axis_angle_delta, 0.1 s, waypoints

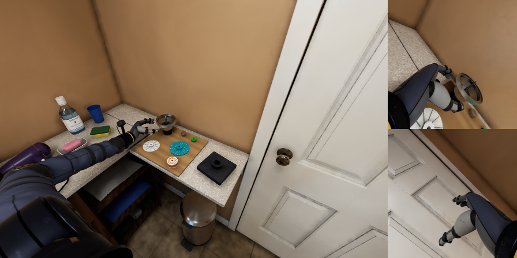R 519 -396 474, 98 22 2, 21 -96 18, 96, tips 15 -12 123, 21 106 124, 4 106 125, -13 107 122, -28 104 102. L 584 602 83, 84 -49 -21, -50 -86 0, 78, tips 15 0 124, 24 -93 126, 6 -93 125, -10 -40 66, -22 -39 60. Base. Head 33 38. Camera 123 48 596, 66 43 -61, 55 -84 0

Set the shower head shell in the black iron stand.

right position: -0.1 -0.1 0.0; rotation: 0.44 -0.90 -0.02 0.1
left position: 0.3 -0.1 -0.3; rotation: 0.39 0.27 0.88 0.5; gripper: 7.8; thumb: 0.0 0.0 0.0; index: 0.0 0.0 0.0; middle: 0.0 -0.1 0.0; ring: 0.0 0.0 0.1; little: 0.0 0.0 0.0
base: 0.0 0.0 0.0
head: -0.5 0.0
